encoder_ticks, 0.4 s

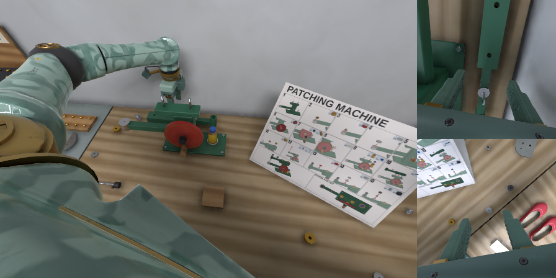R joints 87 71 -65 119 129 -121 89, 428 -336 323, 20 1 -98, 0 -100 -1, 49. L joints 73 63 -81 74 110 -92 153, 491 484 116, 0 2 -100, 92 40 1, 64. Torso joints 372. Base. Head 36 52. Camera 115 44 601, 50 36 -79, 59 -81 0
3036,2854,1309,3407,3512,675,3056,49,2882,2766,1125,2895,3296,1004,3783,64,372,0,0,2048,2459,2641

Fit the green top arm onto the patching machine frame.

3036,2854,1308,3407,3513,675,3056,49,2809,2723,1127,2791,3270,1105,3739,64,372,0,0,2048,2459,2641
